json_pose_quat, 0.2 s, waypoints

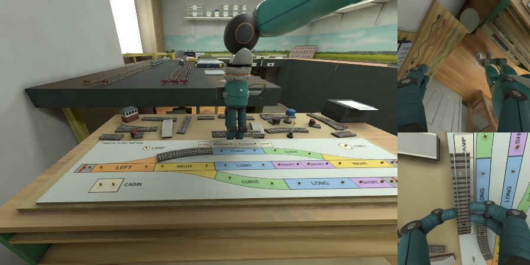R 370 -370 47, -3 1 -100, -74 67 2, 20, tips 0 -20 130, 12 17 131, -12 17 131. L 272 377 342, 0 0 -100, -9 -100 0, 126, tips 0 75 145, 12 -74 147, -12 -74 147. Base. Head -43 30. Camera 174 -62 254, 64 -59 -49, -68 -73 0
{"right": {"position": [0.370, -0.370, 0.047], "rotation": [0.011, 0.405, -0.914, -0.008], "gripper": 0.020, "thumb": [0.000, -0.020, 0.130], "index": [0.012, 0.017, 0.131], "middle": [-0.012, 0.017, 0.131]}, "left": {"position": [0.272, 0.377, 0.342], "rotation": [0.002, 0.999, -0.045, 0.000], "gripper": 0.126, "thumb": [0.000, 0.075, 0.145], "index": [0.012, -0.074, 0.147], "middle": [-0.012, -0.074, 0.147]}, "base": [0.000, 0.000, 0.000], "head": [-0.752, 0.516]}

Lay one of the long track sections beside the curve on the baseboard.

{"right": {"position": [0.368, -0.368, 0.047], "rotation": [0.007, 0.402, -0.916, -0.008], "gripper": 0.006, "thumb": [0.000, -0.010, 0.125], "index": [0.012, 0.009, 0.127], "middle": [-0.012, 0.009, 0.127]}, "left": {"position": [0.272, 0.377, 0.343], "rotation": [0.003, 0.999, -0.040, -0.002]}, "base": [0.000, 0.000, 0.001], "head": [-0.749, 0.515]}
